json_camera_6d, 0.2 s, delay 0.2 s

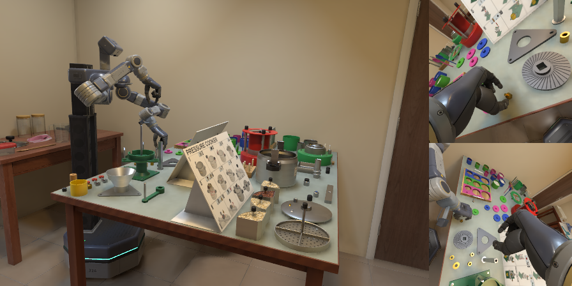R -345 -232 1642, -4 98 21, 78 -10 62, 11, tips 15 28 125, 15 65 125, 6 43 74, -10 40 66, -21 39 60. L -345 32 1878, -4 98 22, -95 -11 28, 18, tips 15 -24 124, 15 -70 125, 6 -44 75, -10 -40 66, -22 -40 60. Base. Camera 493, 4 -98 -21
{"right": {"position": [-0.345, -0.232, 1.642], "rotation": [-0.623, -0.193, 0.758, 0.781, -0.101, 0.616], "gripper": 0.011, "thumb": [0.015, 0.028, 0.125], "index": [0.015, 0.065, 0.125], "middle": [0.006, 0.043, 0.074], "ring": [-0.010, 0.040, 0.066], "little": [-0.021, 0.039, 0.060]}, "left": {"position": [-0.345, 0.032, 1.878], "rotation": [-0.299, 0.193, -0.935, -0.953, -0.106, 0.283], "gripper": 0.018, "thumb": [0.015, -0.024, 0.124], "index": [0.015, -0.070, 0.125], "middle": [0.006, -0.044, 0.075], "ring": [-0.010, -0.040, 0.066], "little": [-0.022, -0.040, 0.060]}, "base": [0.000, 0.000, 0.000]}

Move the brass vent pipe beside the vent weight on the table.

{"right": {"position": [-0.345, -0.232, 1.642], "rotation": [-0.623, -0.193, 0.758, 0.781, -0.100, 0.616], "gripper": 0.011, "thumb": [0.015, 0.028, 0.125], "index": [0.015, 0.065, 0.125], "middle": [0.007, 0.043, 0.073], "ring": [-0.010, 0.041, 0.066], "little": [-0.021, 0.039, 0.059]}, "left": {"position": [-0.345, 0.047, 1.882], "rotation": [-0.299, 0.193, -0.935, -0.953, -0.106, 0.283], "gripper": 0.018, "thumb": [0.015, -0.023, 0.124], "index": [0.015, -0.069, 0.125], "middle": [0.007, -0.043, 0.074], "ring": [-0.010, -0.041, 0.065], "little": [-0.021, -0.039, 0.059]}, "base": [0.000, 0.000, 0.000]}
